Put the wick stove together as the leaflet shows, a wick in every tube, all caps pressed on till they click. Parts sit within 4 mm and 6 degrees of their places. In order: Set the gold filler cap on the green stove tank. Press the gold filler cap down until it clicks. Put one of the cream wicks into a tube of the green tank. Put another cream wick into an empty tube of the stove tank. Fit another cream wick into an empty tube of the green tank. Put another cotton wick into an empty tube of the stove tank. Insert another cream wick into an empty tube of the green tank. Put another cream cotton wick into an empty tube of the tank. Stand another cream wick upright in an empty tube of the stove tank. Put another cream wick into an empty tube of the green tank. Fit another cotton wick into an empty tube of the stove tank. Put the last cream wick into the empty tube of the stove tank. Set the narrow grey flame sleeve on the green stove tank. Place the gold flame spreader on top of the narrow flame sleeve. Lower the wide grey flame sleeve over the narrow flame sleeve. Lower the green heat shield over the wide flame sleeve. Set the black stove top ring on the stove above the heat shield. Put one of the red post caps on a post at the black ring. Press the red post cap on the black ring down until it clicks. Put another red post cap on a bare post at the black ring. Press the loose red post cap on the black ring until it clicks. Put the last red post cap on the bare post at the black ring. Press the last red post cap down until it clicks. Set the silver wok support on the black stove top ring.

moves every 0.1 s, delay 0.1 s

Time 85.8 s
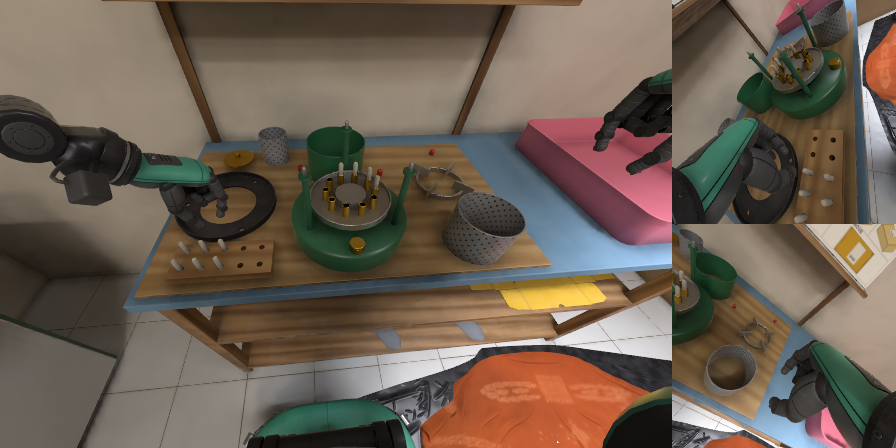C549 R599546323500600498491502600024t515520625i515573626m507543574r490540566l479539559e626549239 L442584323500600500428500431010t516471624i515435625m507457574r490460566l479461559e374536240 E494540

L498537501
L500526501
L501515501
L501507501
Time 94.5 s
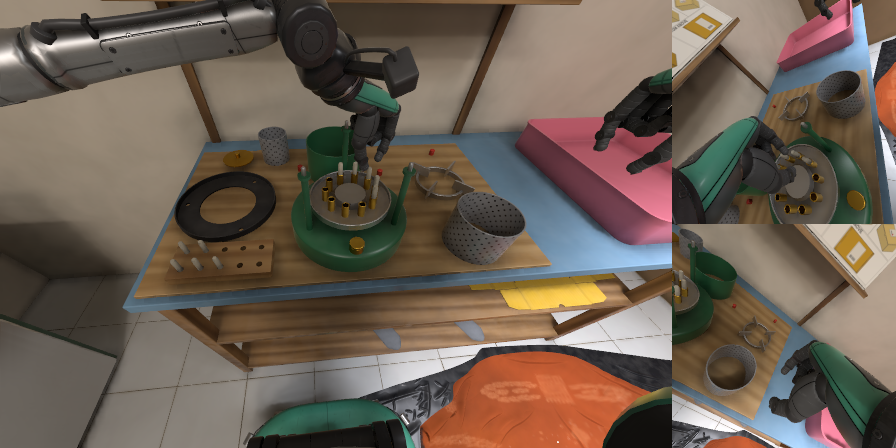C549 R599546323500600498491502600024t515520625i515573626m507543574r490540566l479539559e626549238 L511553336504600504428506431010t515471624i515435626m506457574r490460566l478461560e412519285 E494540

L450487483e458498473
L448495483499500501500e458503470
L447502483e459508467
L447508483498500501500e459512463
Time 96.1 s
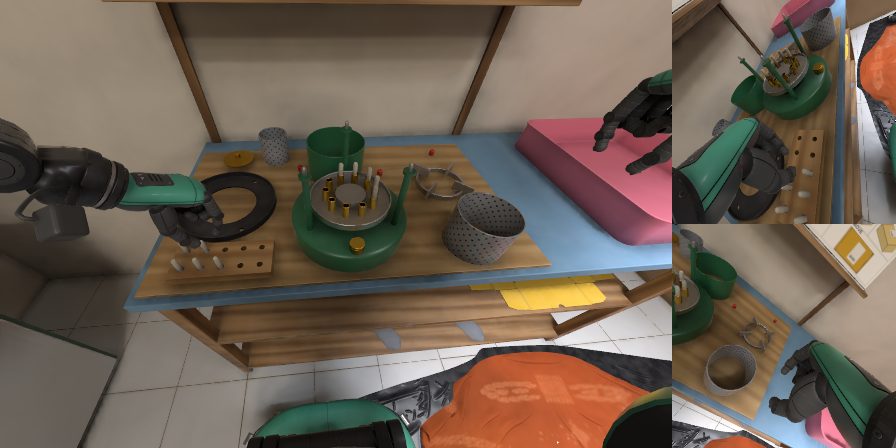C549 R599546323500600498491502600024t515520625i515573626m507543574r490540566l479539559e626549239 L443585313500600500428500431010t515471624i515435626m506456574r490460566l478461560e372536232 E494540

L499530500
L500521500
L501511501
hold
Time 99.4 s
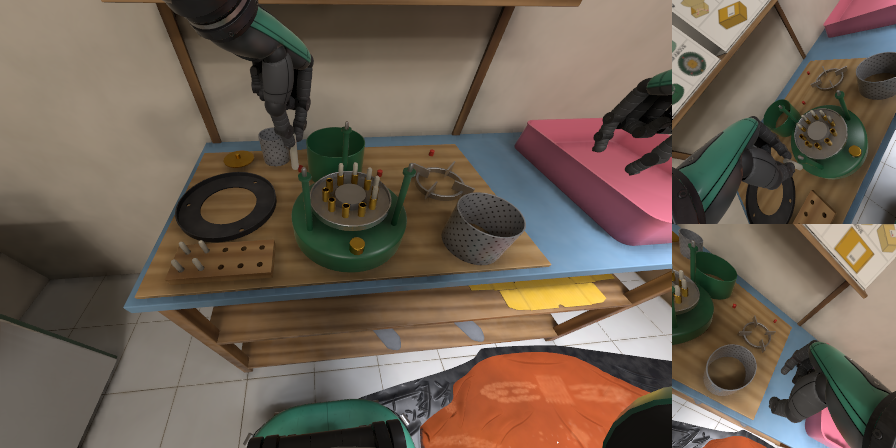C549 R599546323500600498491502600024t515520625i515573626m507543574r490540566l479539559e626549239 L491539326500600499466499406000t515465624i517445626m506455563r490458556l478458551e403510277 E494540

L554517517501490500500e549493526
L548530515501491500500e544499521
L537542511501492500500
L524551507500493500500
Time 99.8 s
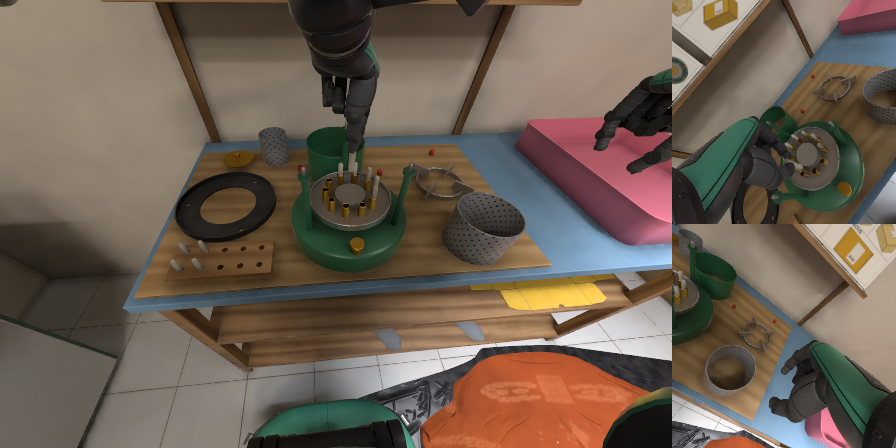C549 R599546323500600498491502600024t515520625i515573626m507543574r490540566l479539559e626549239 L510549332499600499478499402000t515465624i517445626m506455563r490458556l478458551e422509286 E494540

L513546505500494499500
L506536503500496499500
L502522501
L501511500
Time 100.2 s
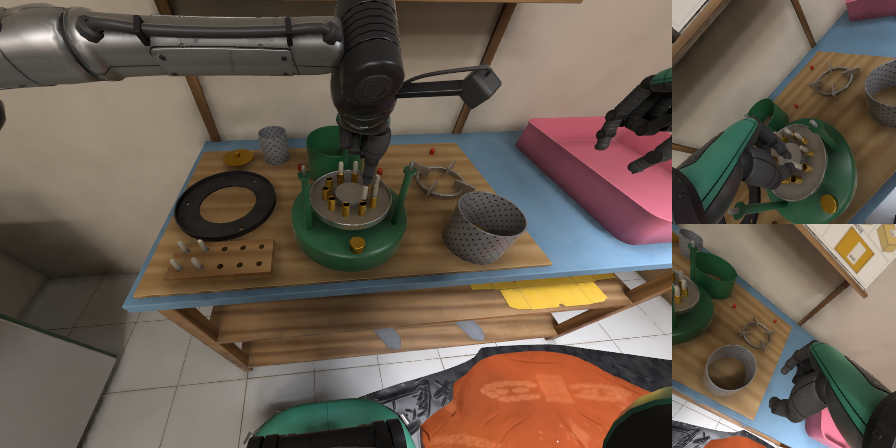C549 R599546323500600498491502600024t515520625i515573626m507543574r490540566l479539559e626548238 L513564333500600499484499401000t515465624i517445626m506455563r490458556l478458551e426515289 E494540

hold
L501501501
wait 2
Lt502491498r500499500
hold
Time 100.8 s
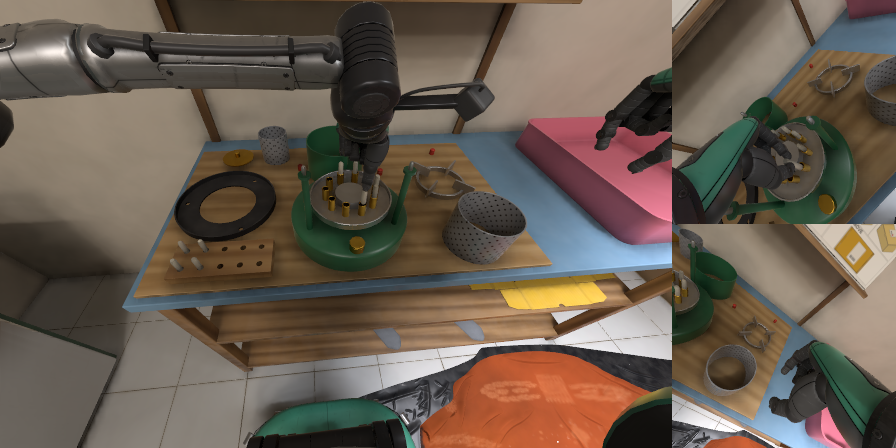C549 R599546323500600498491502600024t515520625i515573626m507543574r490540566l479539559e626549238 L513565333500600499484499401000t515465624i517446626m506455563r490457556l478458551e426515289 E494540

L501502502502500500500
L501503503504500499500
L501505502
L500506502
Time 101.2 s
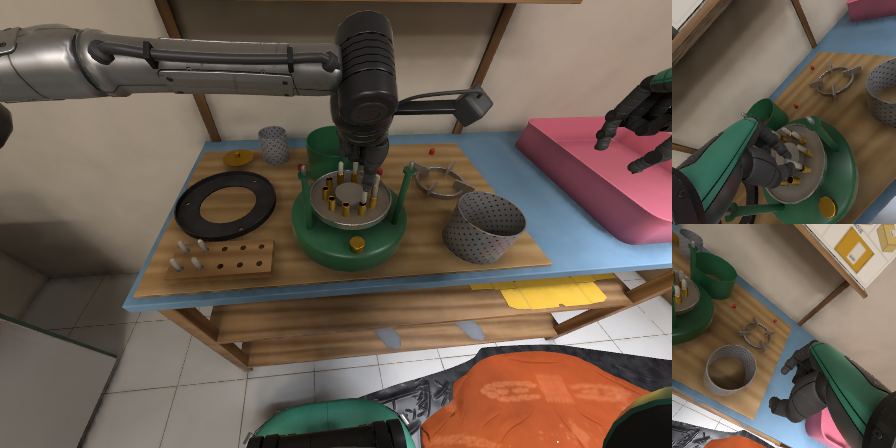C549 R599546323500600498491502600024t515520625i515573626m507543574r490540566l479539559e626549238 L513566334501600503484503401000t516465625i517445626m506455563r490457556l478458551e425516289 E494540

L500510501
L501512501e499501500
L501513501
L501511501
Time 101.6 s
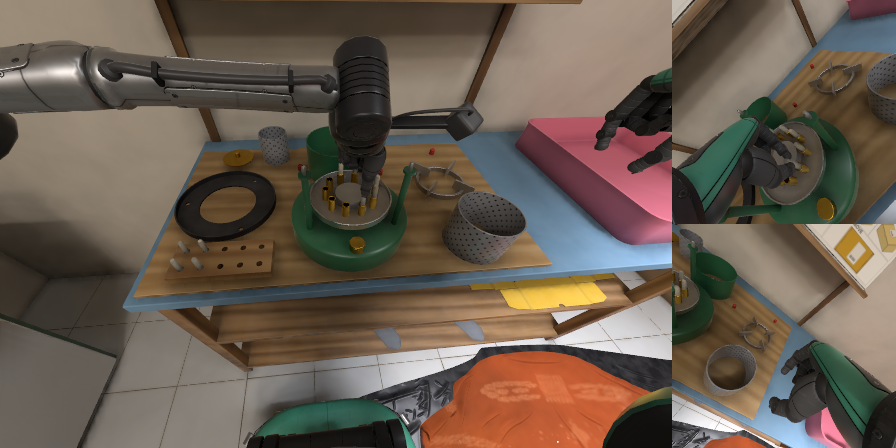C549 R599546323500600498491502600024t515520625i515573626m507543574r490540566l479539559e626549238 L513570334501600503484503401000t516465625i517445626m506455563r490457556l478458551e425516289 E494540

L501510500
L501506501
L501504501
L501503501
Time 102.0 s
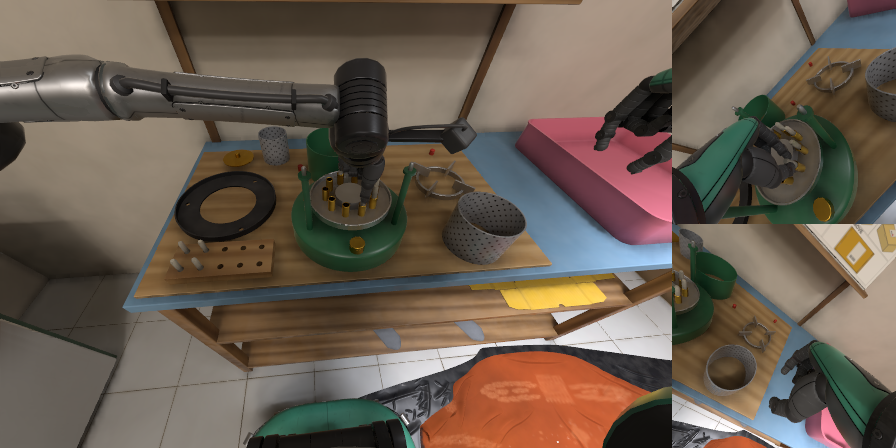C549 R599546323500600498491502600024t515520625i515573626m507543574r490540566l479539559e626549238 L513573334501600503484503401000t516465625i517445626m506455563r490457556l478458551e425518290 E494540

hold
hold
hold
Lt501495499i500504499
Lt500501500i500501500
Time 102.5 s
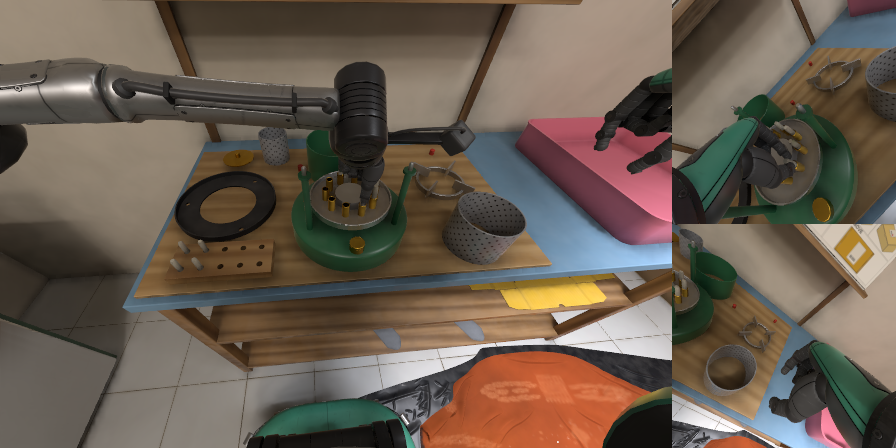C549 R599546323500600498491502600024t515520625i515573626m507543574r490540566l479539559e626549238 L513573334501600503484503401000t516465625i517445626m506455563r490457556l478458551e425518290 E494540

Li500499500
Lt500502500i500499500
Lt500502500i500498500
Lt500503500i500497500
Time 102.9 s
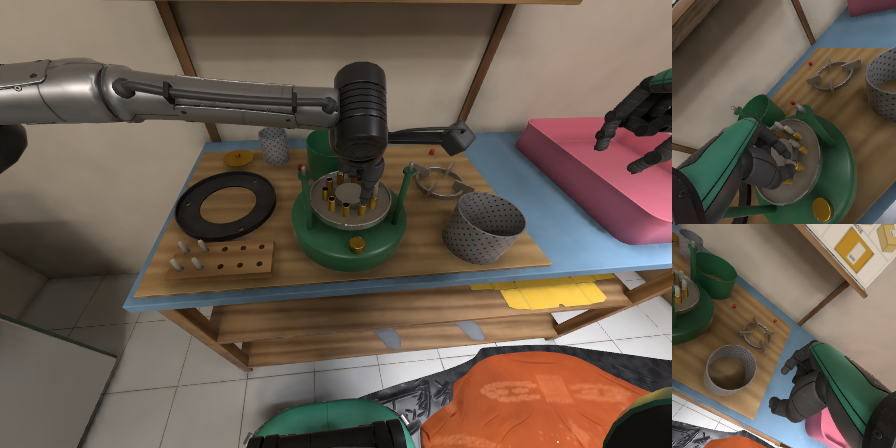C549 R599546323500600498491502600024t515520625i515573626m507543574r490540566l479539559e626549238 L513573334501600503484503401003t516467625i517443627m506455563r490457556l478458551e425518290 E494540

Lt500507500i499491499m500501504r500502503l500501503
Lt500504500i499492499r500501503
Lt500501499m500501508r500502506l501502506
Li499498500m500500505r500500504l500501504
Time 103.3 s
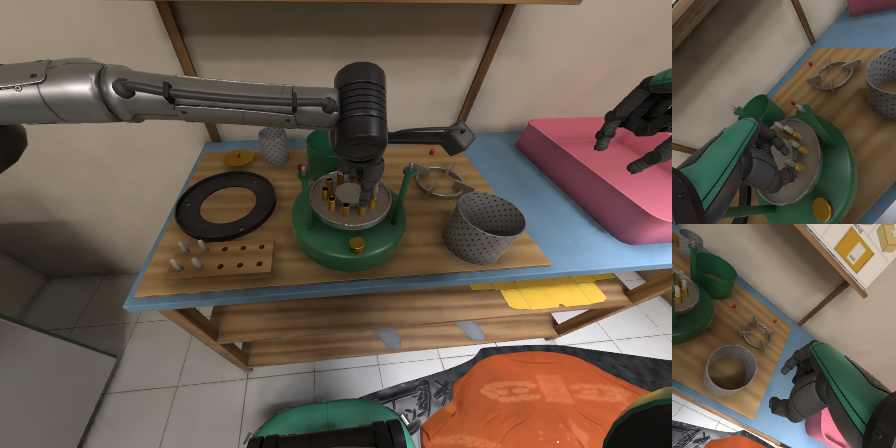C549 R599546323500600498491502600024t515520625i515573626m507543574r490540566l479539559e626549238 L513573334501600503484503401011t515472625i516435626m506456567r490458560l478460554e425518290 E494540

L501497501i499500500m500499504r500501503l500500503
L501490501m500500502r500500502l500500502
L499479501m500500502r500500502
L496468500500502500500m500500502r500500502
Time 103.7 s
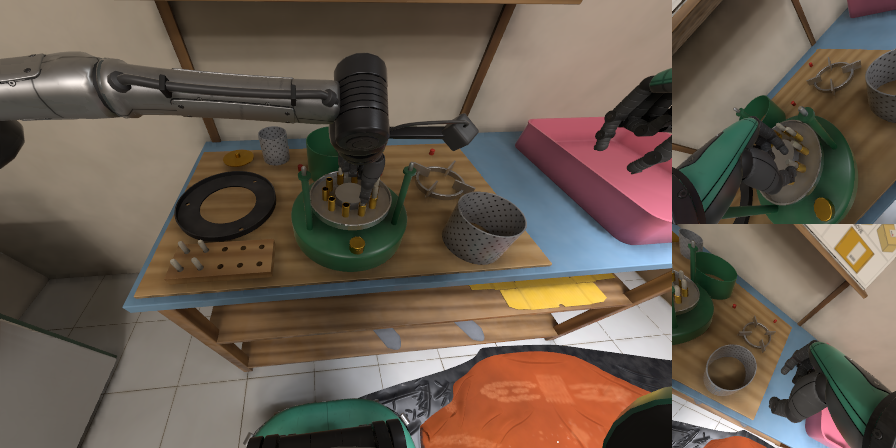C549 R599546323500600498491502600024t515520625i515573626m507543574r490540566l479539559e626549238 L513569334501600503484503401010t516470624i515435626m507456572r490459563l478460558e425517289 E494540

L489460499500504501500m500500502r500500502l501500501
Re500499500 L479457497500506501500e476483486
L466462496499507500500r500501501e464487481
L456471494499507500500r500501501l500501501
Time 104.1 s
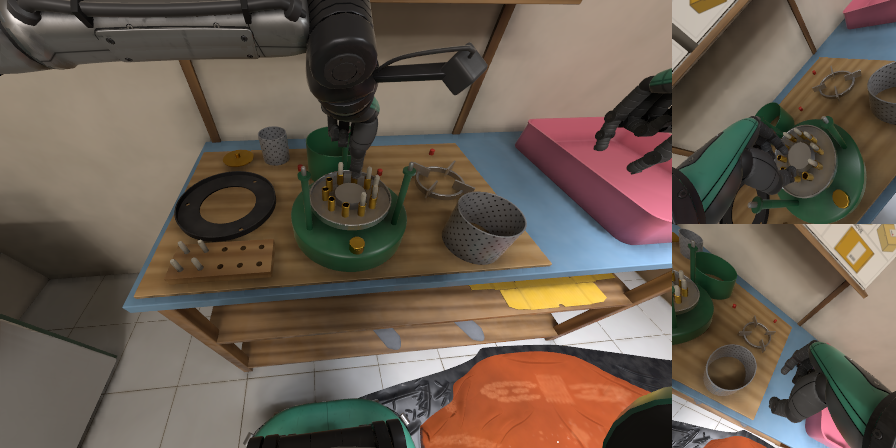C549 R599546323500600498491502600024t515520625i515573626m507543574r490540566l479539559e626549238 L505553332501600503477503403010t516470624i515435626m507456574r490459565l479460559e416511285 E494540

L449484494499507501500
L446493493499507501500
L445501493499508500500e452514466
L446506493499508500500e454515462
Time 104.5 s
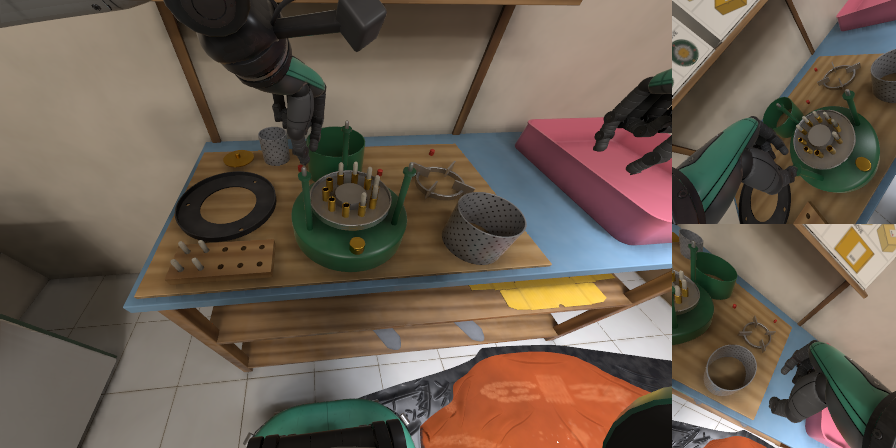C549 R599546323500600498491502600024t515520625i515573626m507543574r490540566l479539559e626549238 L483549329501600502467502406010t516470624i515435626m507456574r490460566l478461560e397515273 E494540

L446510493499509501500
L447513492499509501500
L448516493499508501500
L449520494499508500500
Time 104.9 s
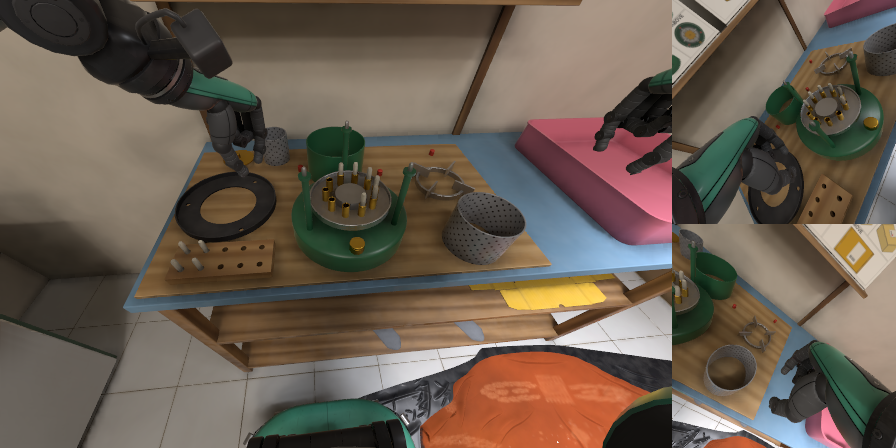C549 R599546323500600498491502600024t515520625i515573626m507543574r490540566l479539559e626549238 L462554326501600502456502410010t515470624i515435626m507456574r490460566l478461560e381522257 E494540

L451525494499508501500
L454531494499508501500
L459536494499508501500
L465542495499508500500
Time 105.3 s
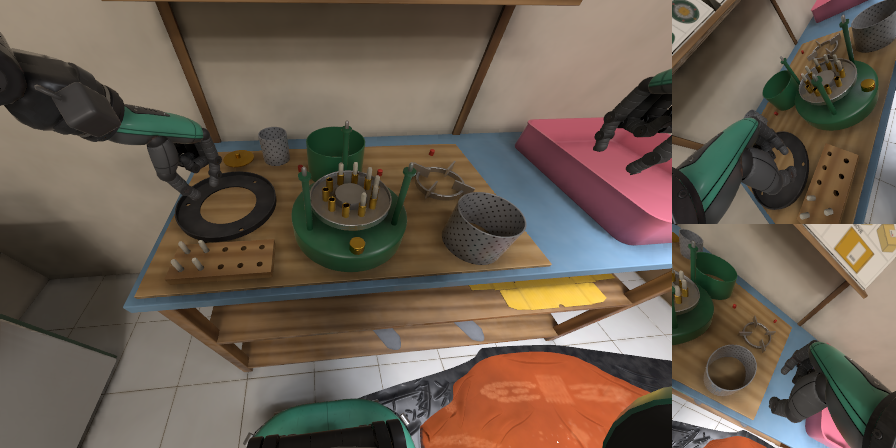C549 R599546323500600498491502600024t515520625i515573626m507543574r490540566l479539559e626549238 L443566323500600501447501415010t515470624i515435626m507456574r490460566l478461560e374530240 E494540

L472547497499507500500
L479551498499506501500
L486550499500505501500
L493545500500504500500
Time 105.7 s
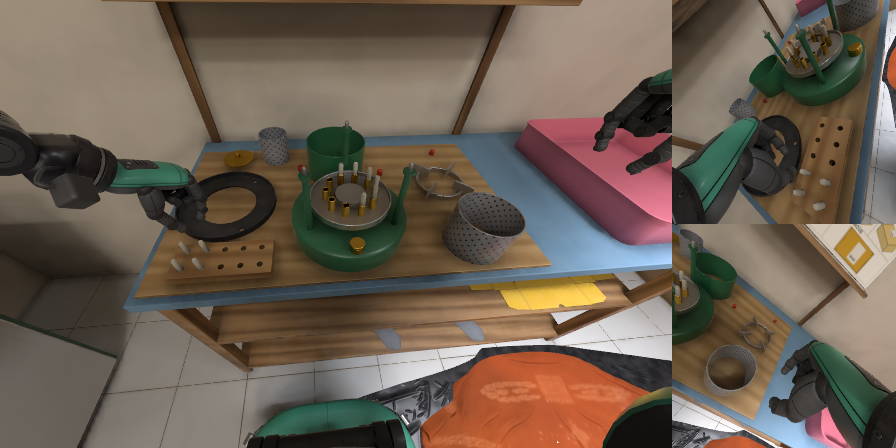C549 R599546323500600498491502600024t515520625i515573626m507543574r490540566l479539559e626549238 L433585322500600500439500421010t515470624i515435626m507456574r490460566l478461560e372534233 E494540

L497535500500503500500
L500524500
L501514501
L501507501
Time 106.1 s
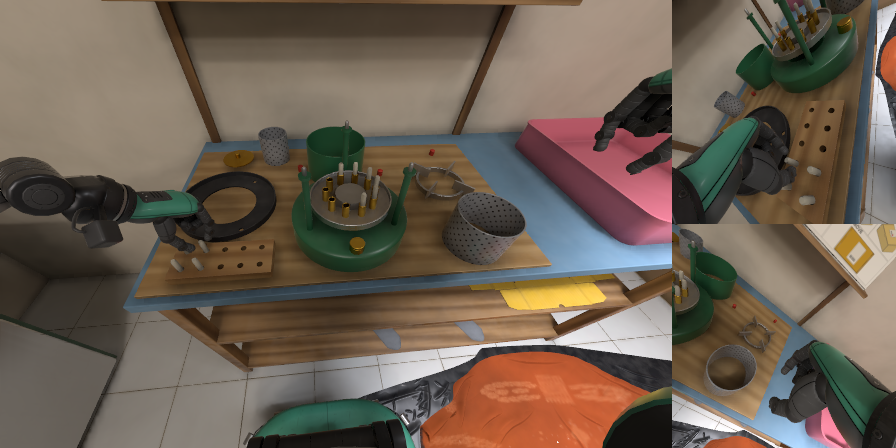C549 R599546323500600498491502600024t515520625i515573626m507543574r490540566l479539559e626549238 L432596321500600500437500422010t515470624i515435626m507456574r490460566l478461560e372537233 E494540

L501503501
Le500496501
hold
hold
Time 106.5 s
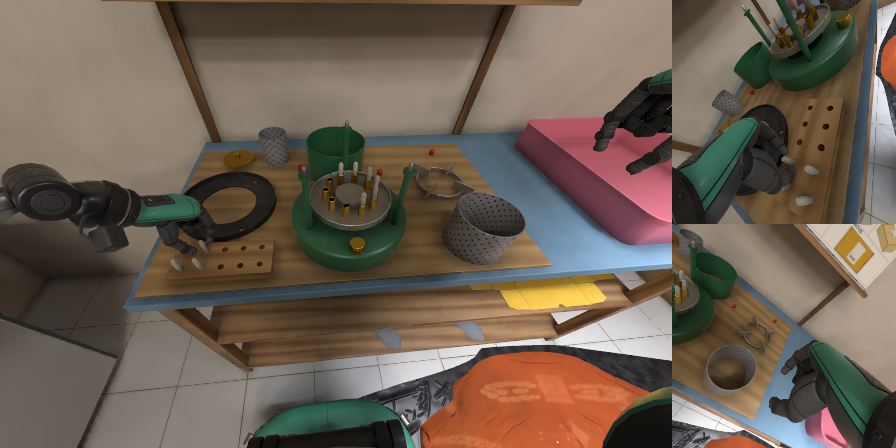C549 R599546323500600498491502600024t515520625i515573626m507543574r490540566l479539559e626549238 L432597322500600500437500422010t515470624i515435626m507456574r490460566l478461560e372536234 E494540

hold
Lt499499501i500503500
Lt499497501i500506500
Lt500496500
Lt500494500i501506500
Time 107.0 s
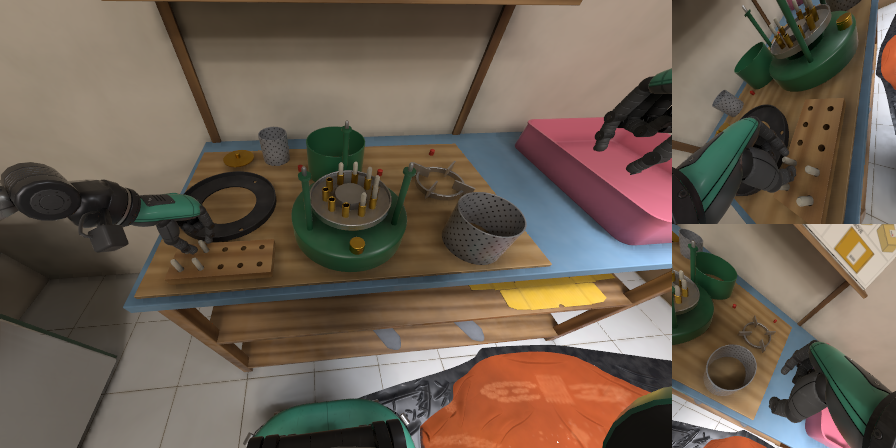C549 R599546323500600498491502600024t515520625i515573626m507543574r490540566l479539559e626549238 L432597321500600500437500422006t515468625i515440626m507456574r490460566l478461560e372536234 E494540

Lt500494500i501506500
Li501506500
Lt500498500i500503500
Lt501495498i501506498r500500499l501500499
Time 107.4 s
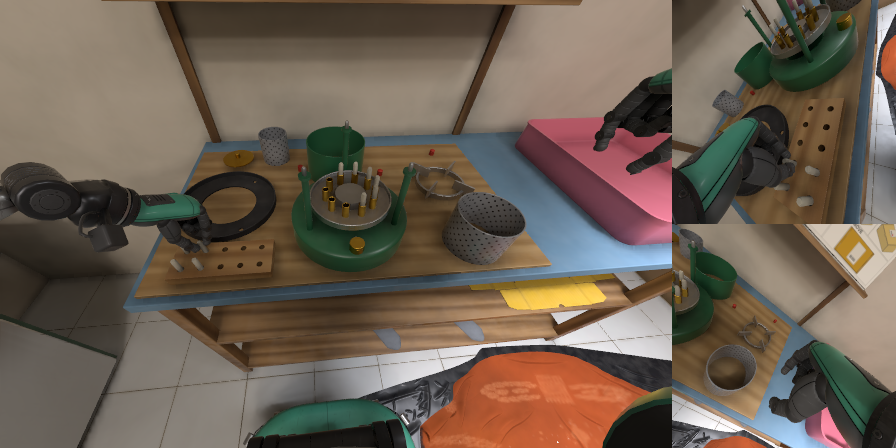C549 R599546323500600498491502600024t515520625i515573626m507543574r490540566l479539559e626549238 L432597322500600500437500422000t515465625i516444627m507456574r490460566l478461560e372536234 E494540

L501499501t501492497i501508497m500500497r500500497l501500497
L501491501
L501479501t501490497i502509497m500500497r500500497l501500497
L501465501t500493498i501507498m500500497r500500497l501500497
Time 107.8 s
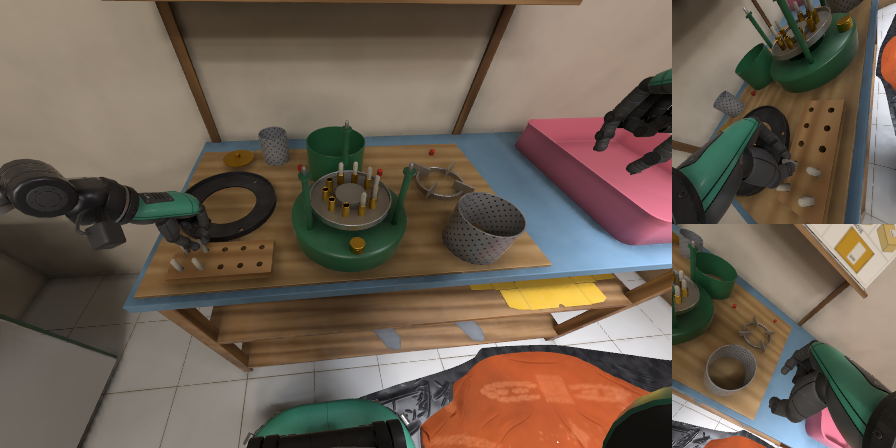C549 R599546323500600498491502600024t515520625i515573626m507543574r490540566l479539559e626549238 L432593321500600500437500422000t515464624i516445626m507456571r490460563l479461557e372535233 E494540

L502454501t501494499i501506499m500500497l500499498
L504446501i500506498m500500497r500499498
L507443502m500500499
L511441503t501493498i501507497
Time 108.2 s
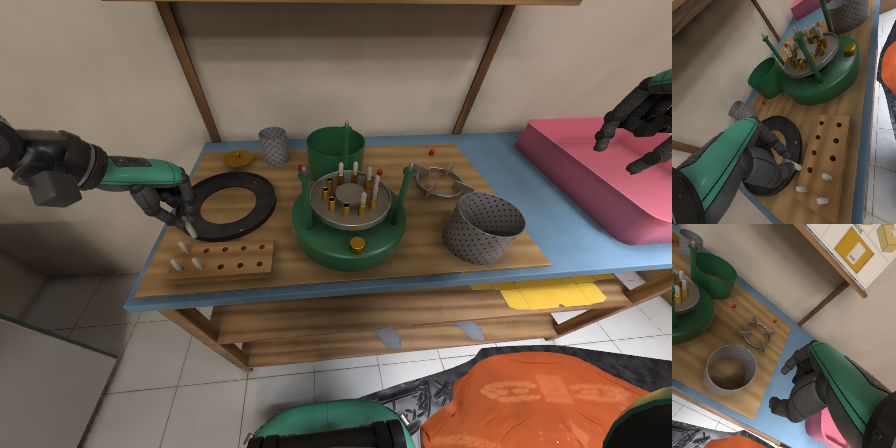C549 R599546323500600498491502600024t515520625i515573626m507543574r490540566l479539559e626549238 L434573322500600500437500422000t515464625i516445626m507456567r490460560l479460555e372532234 E494540

L514442504t501492498m500500499r500499499
L519443504t501494498i501506498e506483522
L525446505m499500500e508480526
L533450506m500500501e513478530
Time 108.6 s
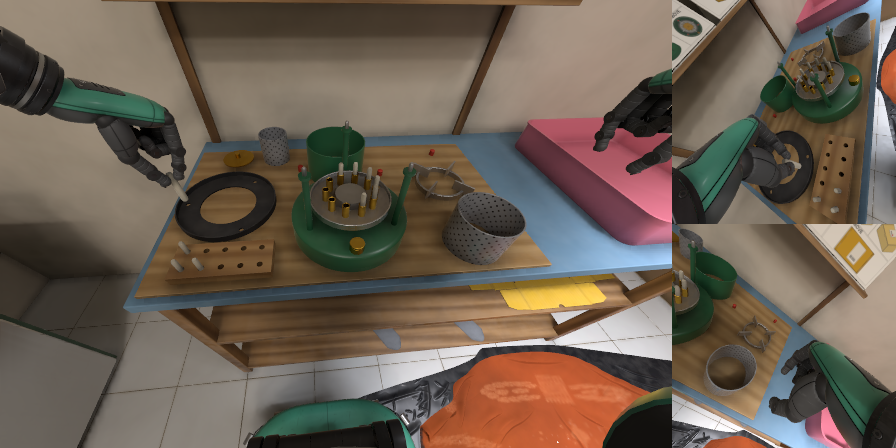C549 R599546323500600499491502600024t515520625i515573626m507543574r490540566l479539559e626549238 L440550323500600500437500422000t515464625i516445626m506456567r490459560l479460554e375526242 E494540

L540457507r500500501
L547465508
L553474509
L557485509e527480536
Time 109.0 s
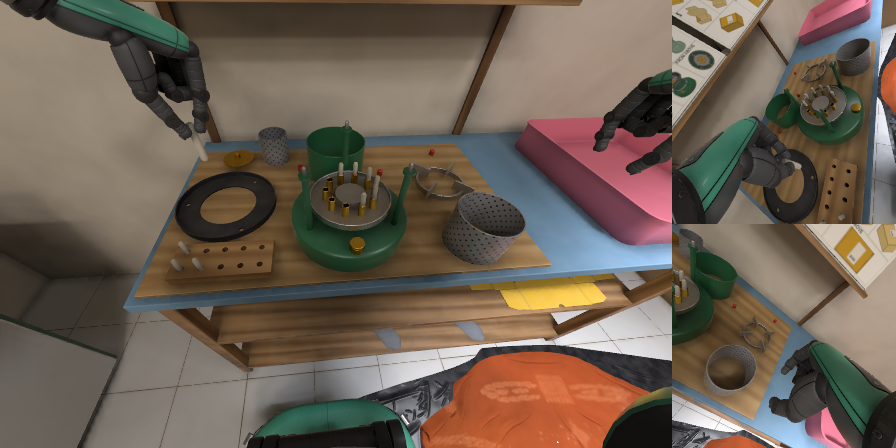C549 R599546323500600498491502600024t515520625i515573626m507543574r490540566l479539559e626549238 L458535325500600499437500422000t515464625i516444626m507456568r490459561l479460555e383517257 E494540

L559493510e531480535
L560502510
L560508510
L557517509t501493498i501508498m500500499r499500499
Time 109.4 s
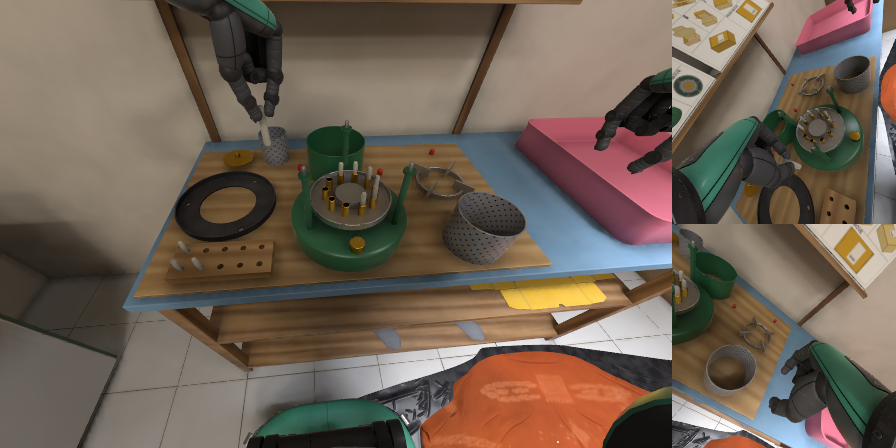C549 R599546323500600499491502600024t515520625i515573626m507543574r490540566l479539559e626549238 L481534329500600499437499422000t515464625i516444626m507456568r490459561l479460555e396511271 E494540

L554525509t501492498r499499498l500499499e534497527
L547535508t501491497i502510497m500500498l500499498e529501522
L539543507t501490497m500500497r500499498
L527551505500500499500r500499498l500499498
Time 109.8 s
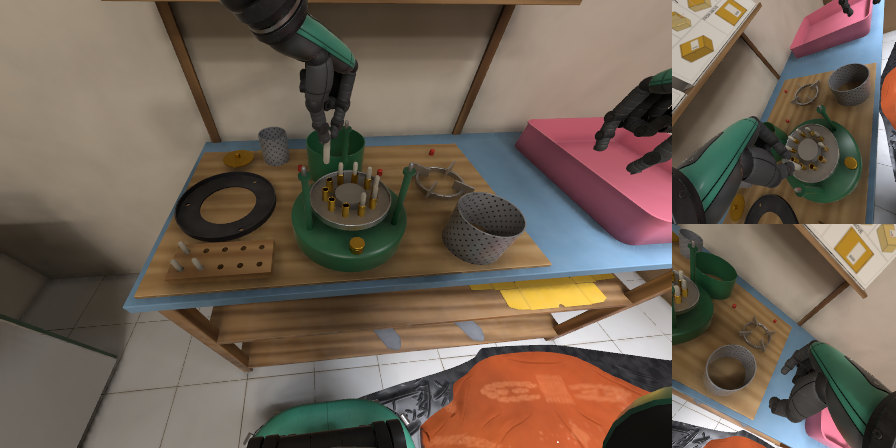C549 R599546323500600498491502600024t515520625i515573626m507543574r490540566l479539559e626549238 L500547332499600499437499422000t515463624i517445626m507456566r490458559l478459553e408511280 E494540

L517551503i501510496m500499498r500499498
L508542502m500499498r500499498
L503529501t502492498i501508497
L501516501t501494498i501505498m500500501r500501500e498504500
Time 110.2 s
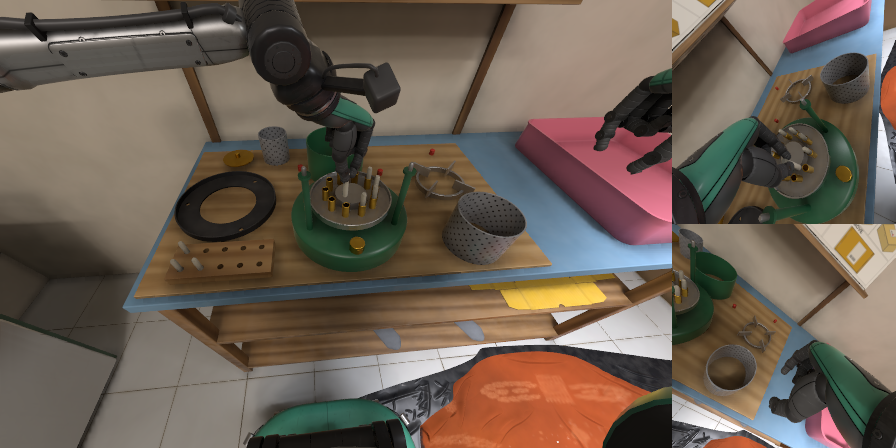C549 R599546323500600498491502600024t515520625i515573626m507543574r490540566l479539559e626549238 L505563332500600499437499422000t515463624i516445626m507455563r490457556l478458552e410518284 E494540

L501507501t501495499m500501503r500501502l501501502
Lr500501503
L501500501m500501503l501501502
hold
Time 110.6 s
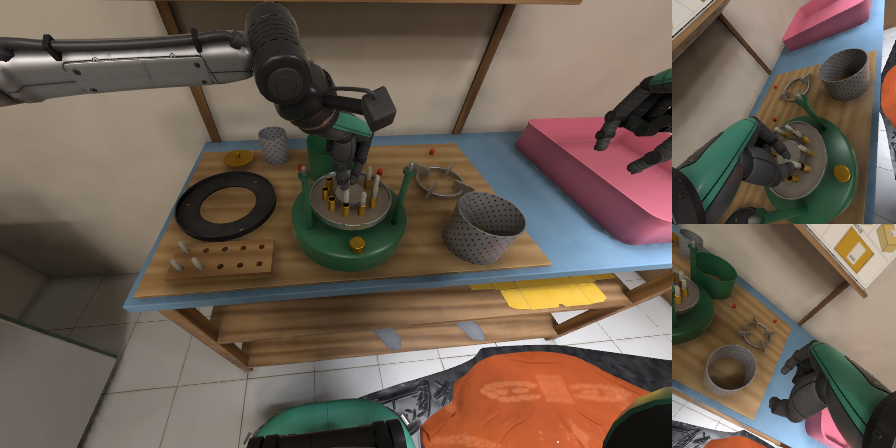C549 R599546323500600498491502600024t515520625i515573626m507543574r490540566l479539559e626549238 L505565332500600499437500422000t515464625i516445626m507456566r490458559l479459554e410518284 E494540

hold
L502502502501500502500
L503503503502500504500
L503503503
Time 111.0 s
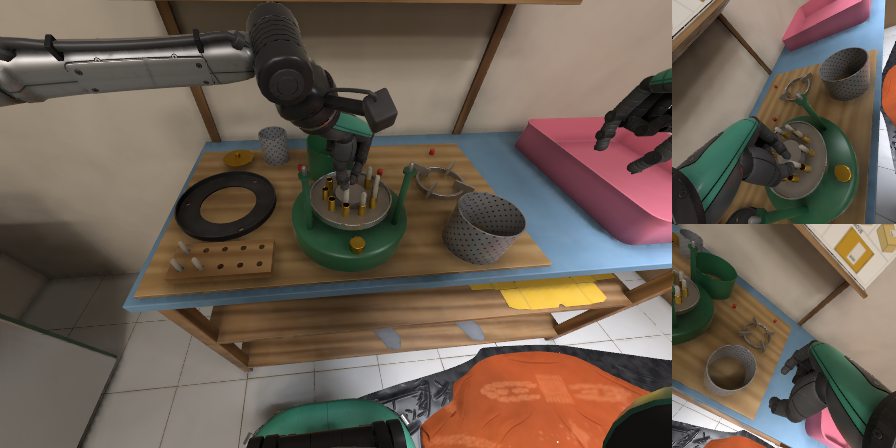C549 R599546323500600498491502600024t515520625i515573626m507543574r490540566l479539559e626549238 L505565333498600501437499422000t515464625i516445626m507456567r490458559l479460554e411517284 E494540

L502503502
L501506501
L501510500
L501512500
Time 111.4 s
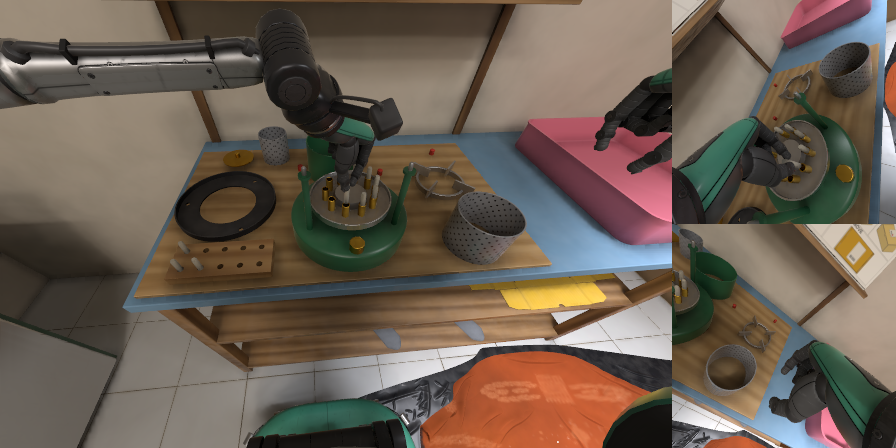C549 R599546323500600498491502600024t515520625i515573626m507543574r490540566l479539559e626549239 L506567333497600501437499422000t515463625i516445625m507456567r490458559l479460554e412518285 E494540

L501515501t501494498r500501501l500500501
L501511502t500496498i500504499
L501507501t500495498i501505499m500500499r500500499l501500500
L501503500t499497501i500501501m499500507r500501506l501501505
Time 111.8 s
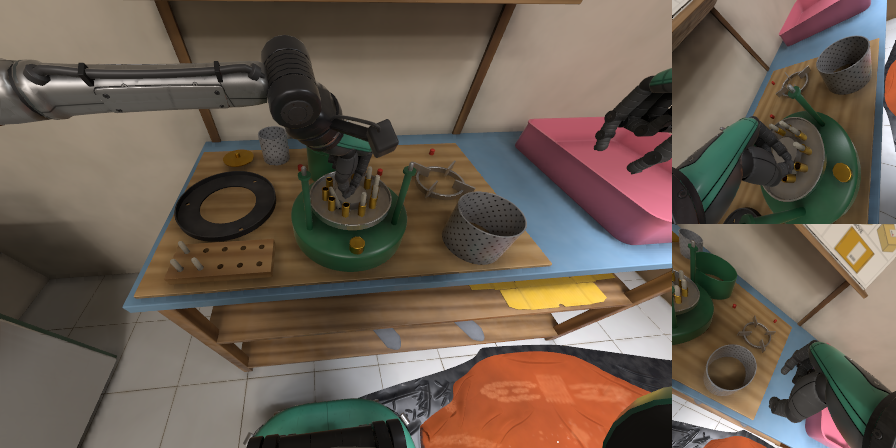C549 R599546323500600498491502600024t515520625i515573626m507543574r490540566l479539559e626549238 L506571333497600501437499422000t515460623i517449625m507456567r490459560l478460555e412520285 E494540

L501502500t500498501
Lt500496500i500501500
Lt501495498i501506498m500500501r500500501l500500501
Lt501494498i501507498m500500498r500499498l500500498
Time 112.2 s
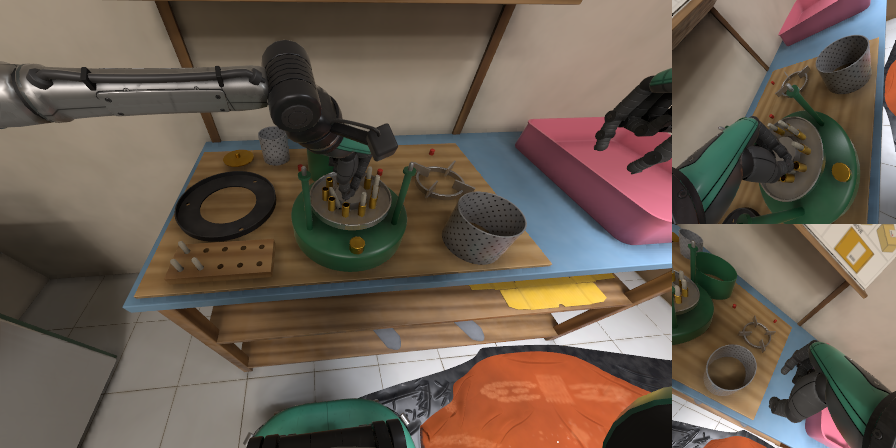C549 R599546323500600498491502600024t515520625i515573626m507543574r490540566l479539559e626549238 L506572333497600501437499422000t515460625i517448626m506456574r490460566l479461559e412520285 E494540

Li501506498m501500497r500500497
Lm500500497r500500497l500500497
Lm500500497r500500498
Lt500498499i500499500m500500499l500500499
Lt500505499i499491501m500500502r500500502l500500502
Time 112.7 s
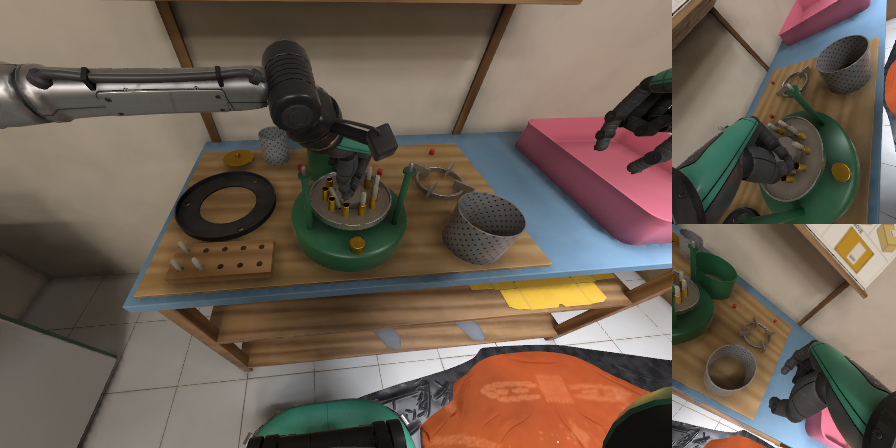C549 R599546323500600498491502600024t515520625i515573626m507543574r490540566l479539559e626549238 L506572333497600501437499422000t515461625i517450625m506456570r490460562l479461556e412520285 E494540

Lt500510499i498484502m500500504l501501502
Li498485500l501501502
Lt500507500m500500502r500500502l500500502
Lt500503500
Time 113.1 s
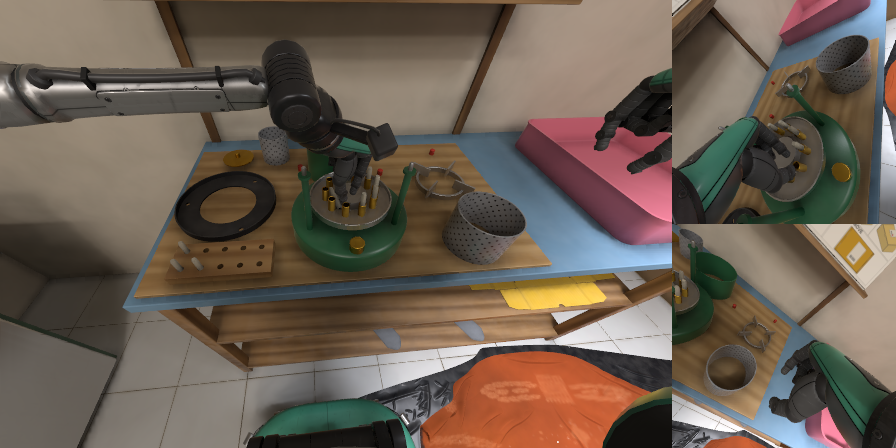C549 R599546323500600498491502600024t515520625i515573626m507543574r490540566l479539559e626549238 L506572333497600501437499422009t515471624i515438626m506456574r490460565l479461559e412520285 E494540

hold
L501500501
L501494501
L500486501
L497474499500499500500
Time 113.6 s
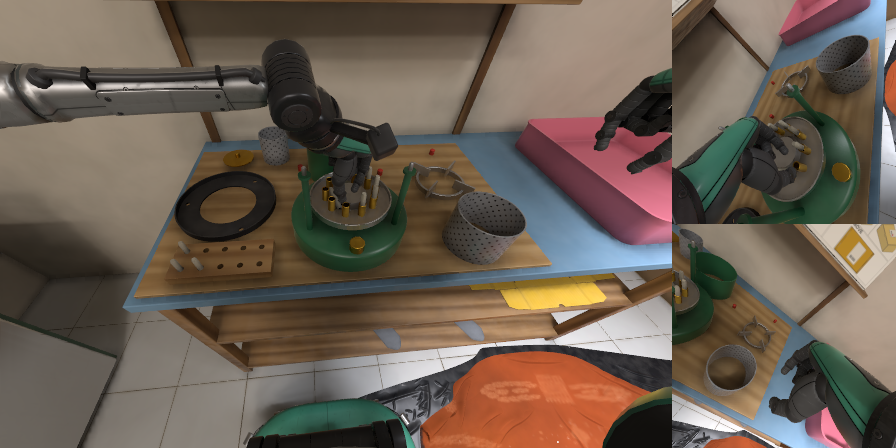C549 R599546323500600498491502600024t515520625i515573626m507543574r490540566l479539559e626549238 L506570333497600501437499422011t515472624i515435625m506456574r490460566l478461560e412519285 E494540

L492465498
L480460494500498500500t500499500
Re500501500 L469461492500497500500e475485480
L458467488499496500500e468489474
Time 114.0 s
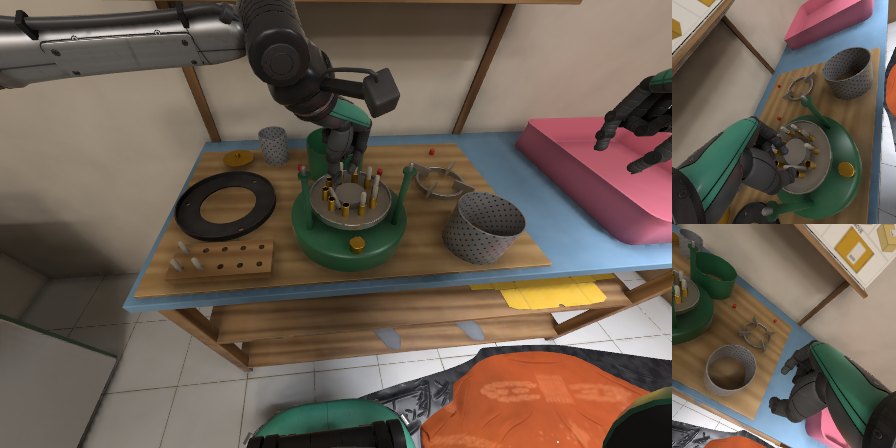C549 R599546323500600498491502600024t515520625i515573626m507543574r490540566l479539559e626549238 L500556331497600502439499421011t515471624i515435625m506456574r490460566l478461560e405514280 E494540

L453474487499496500500e464495470
L449482485499496500500e460504466
L448486485499497500500e462506463
L447492484499496500500e463510460
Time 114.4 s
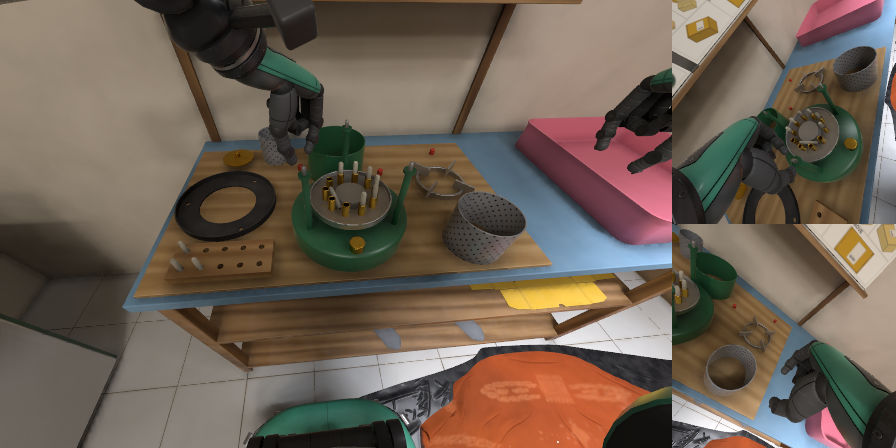C549 R599546323500600499491502600024t515520625i515573626m507543574r490540566l479539559e626549239 L481547325498600501443500418010t515471624i515435625m506456574r490460566l478461560e391514267 E494540

L446496485499496500500e467512458
L446501485499496500500e469514455
L447509485499496500500
L450517485499496500500
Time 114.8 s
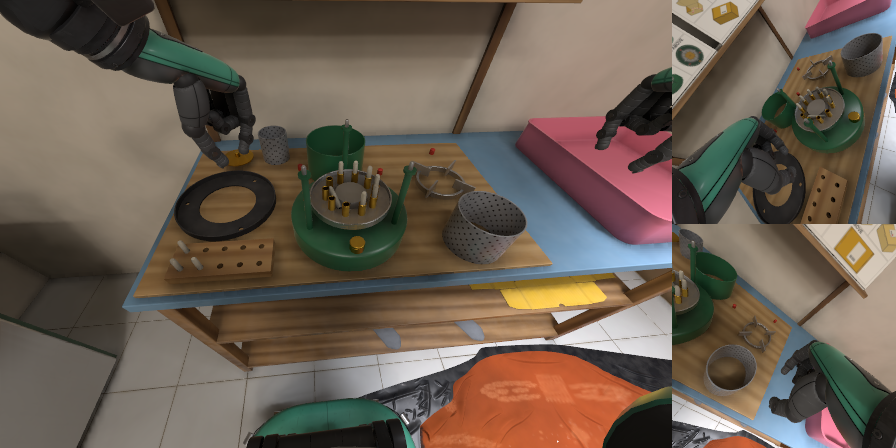C549 R599546323500600498491502600024t515520625i515573626m507543574r490540566l479539559e626548238 L459545319499600501448500415010t515471624i515435625m506456574r490460566l478461560e378520249 E494540

L454528486499496500500
L461537489499496500500
L468544492499496500500
L476550494499496500500
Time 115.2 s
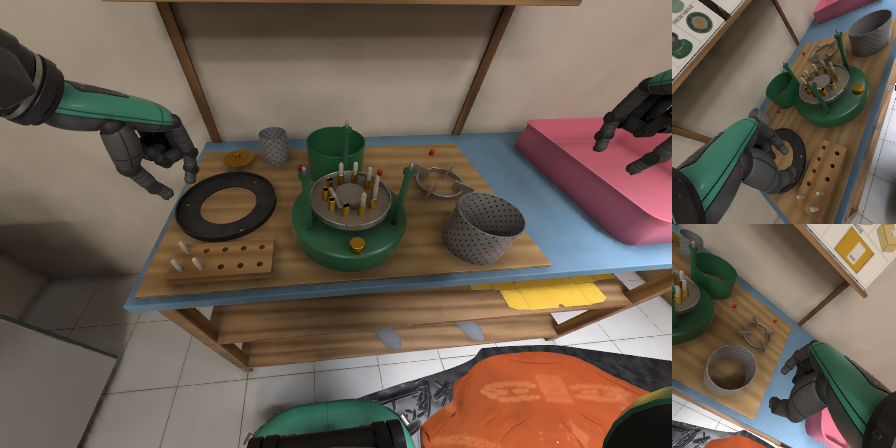C549 R599546323500600498491502600024t515520625i515573626m507543574r490540566l479539559e626549239 L441557314499600500453500412010t515471624i515435625m506456574r490460566l478461560e372529232 E494540

L482553495500496500500
L488555497500496500500
L492555498500497500500
L496551499500498500500
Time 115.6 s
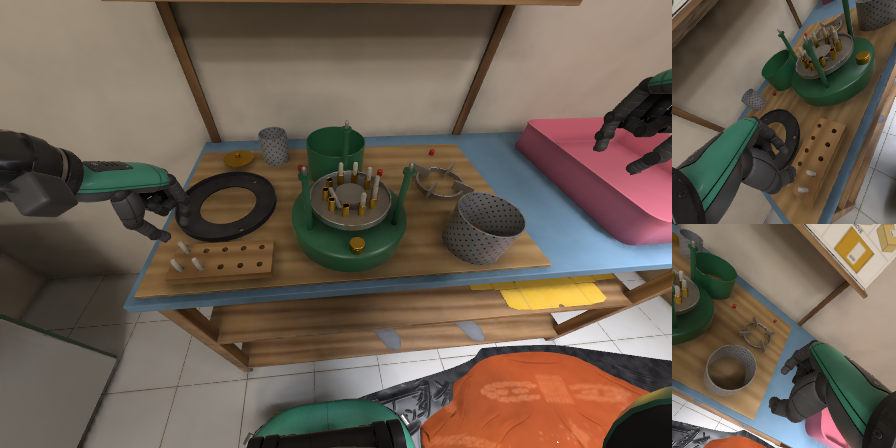C549 R599546323500600499491502600024t515520625i515573626m507543574r490540566l479539559e626549239 L434579312500600500458500409010t515471624i515435625m506456574r490460566l478461560e371533224 E494540

L499543500
L500531500500499500500
L501521501
L501511501
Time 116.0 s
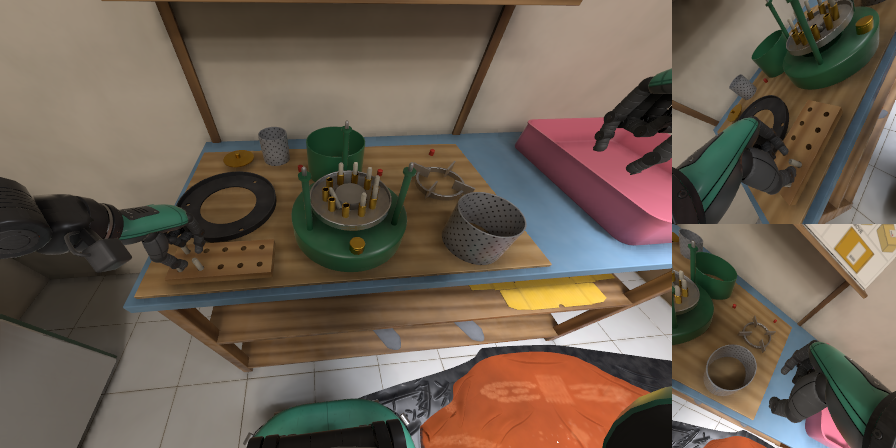C549 R599546323500600498491502600024t515520625i515573626m507543574r490540566l479539559e626549239 L433594311500600500459500409010t515471624i515435625m506456574r490460566l478461560e371535223 E494540

L501506501
hold
hold
hold
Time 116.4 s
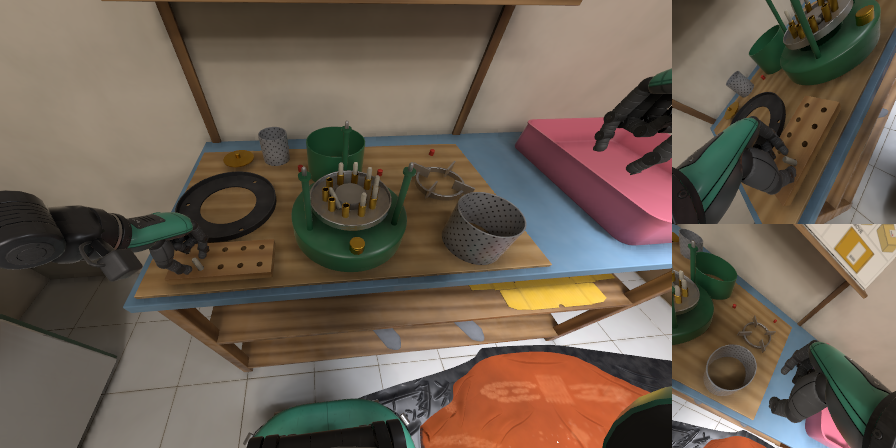C549 R599546323500600498491502600024t515520625i515573626m507543574r490540566l479539559e626549239 L433597311500600500459500409010t515471624i515435625m506456574r490460566l478461560e371535224 E494540

hold
Re498507506
R502501501e496512510
Re495515513
R502500501e494515513
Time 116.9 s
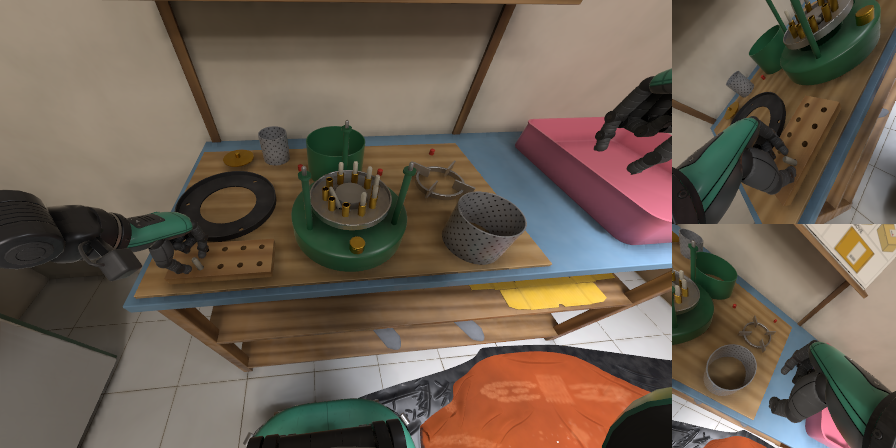C549 R599546323500600499491501600024t515520625i515573626m507543574r490540566l479539559e625553241 L433596311500600500459500409010t515471624i515435625m506456574r490460566l478461560e371535224 E494540

Re493517515
Re491517516
Re489519519
R502501501e488518520
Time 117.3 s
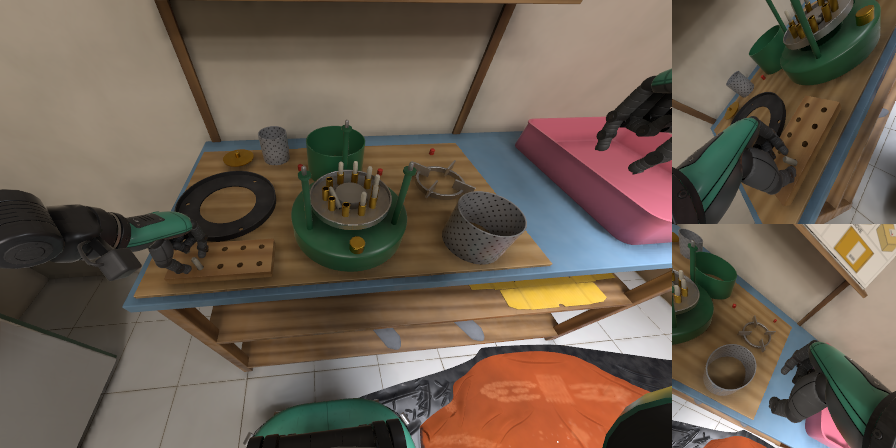C549 R599546323500600499491501600024t515520625i515573626m507543574r490540566l479539559e621560248 L433596311500600500459500409010t515471624i515435625m506456574r490460566l478461560e371535224 E494540

Re490514515
R501501501
hold
hold
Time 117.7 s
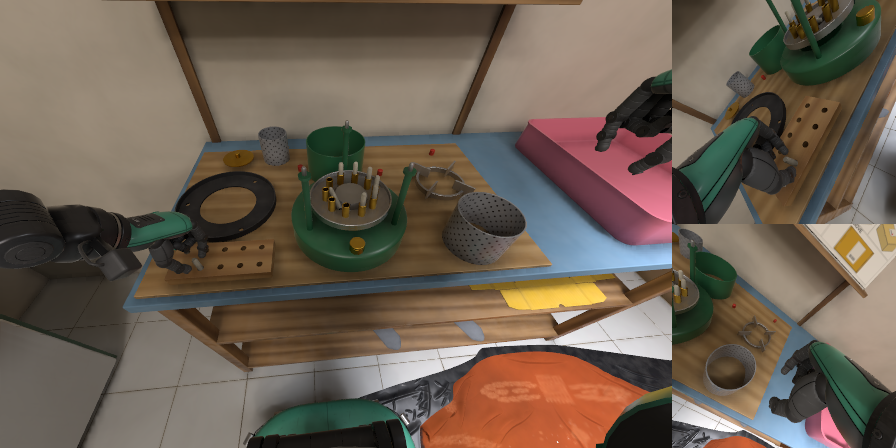C549 R599546323500600498491502600024t515520625i515573626m507543574r490540566l479539559e619563252 L433597311500600500459500409010t515471624i515435625m506456574r490460566l478461560e371535224 E494540

hold
hold
R490500503500497500500t500505500i500494500e504492498 L501490501
R477500505499492499500t500506500i500493500e509482495 L501479500500502501500
R463500507498486499500t500506500i500493500e515468491 L502468500500507501500
